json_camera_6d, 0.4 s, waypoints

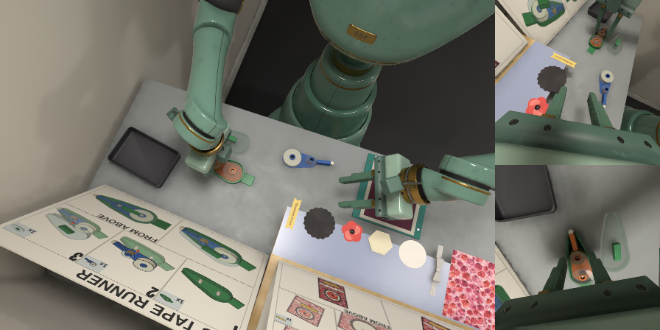R -77 -10 748, 1 30 95, 43 -86 26, 41. L 201 56 654, -66 16 74, 10 -95 29, 40. Base. Camera 746, -1 -30 -95
{"right": {"position": [-0.077, -0.010, 0.748], "rotation": [-0.903, -0.407, 0.139, 0.430, -0.864, 0.263], "gripper": 0.041}, "left": {"position": [0.201, 0.056, 0.654], "rotation": [-0.748, -0.266, -0.608, 0.100, -0.951, 0.293], "gripper": 0.040}, "base": [0.000, 0.000, 0.000]}

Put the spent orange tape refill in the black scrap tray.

{"right": {"position": [-0.077, -0.007, 0.758], "rotation": [-0.901, -0.410, 0.143, 0.434, -0.864, 0.257], "gripper": 0.041}, "left": {"position": [0.201, 0.055, 0.655], "rotation": [-0.749, -0.266, -0.607, 0.098, -0.950, 0.296], "gripper": 0.040}, "base": [0.000, 0.000, 0.001]}
